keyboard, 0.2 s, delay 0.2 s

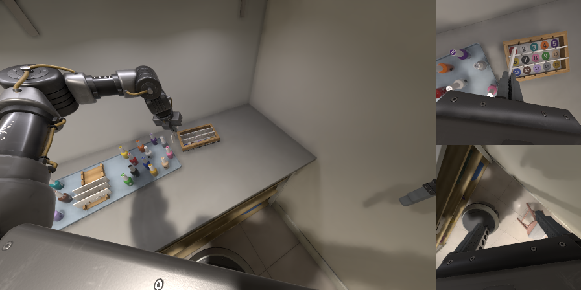R 565 390 140, 0 100 0, 98 0 -18, 110. L -216 480 540, 1 94 34, 100 0 -1, 3. Base. Head 10 48. Camera 618, 0 74 67, 100 0 0

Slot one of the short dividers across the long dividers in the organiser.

L> d39 f2 w24 q6 x3
